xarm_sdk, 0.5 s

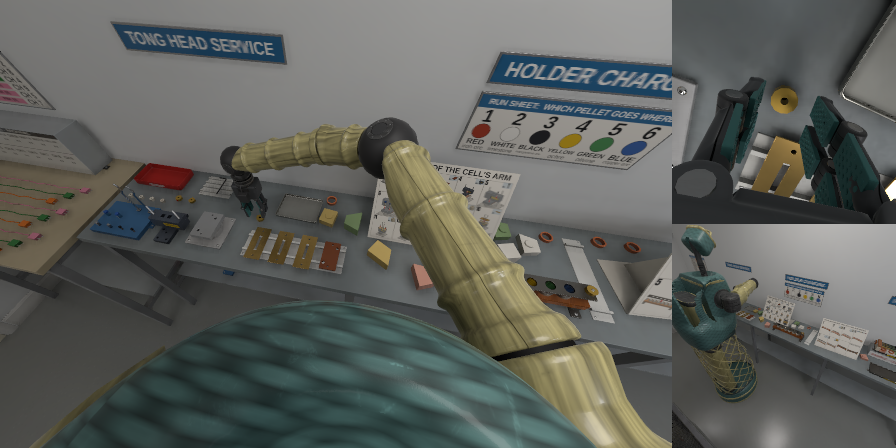R 623 445 912, 0 -1 -100, 13 -99 1, 44. Base. Camera 121 17 1633, 57 14 -81, 23 -97 0
arm.set_servo_cartesian([623.0, 445.1, 911.8, 179.3, 0.4, 7.7])
arm.set_gripper_position(335)
base.move(0.0, 0.0, 0.0)

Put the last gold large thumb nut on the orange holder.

arm.set_servo_cartesian([624.2, 445.2, 872.8, 179.4, 0.4, 7.7])
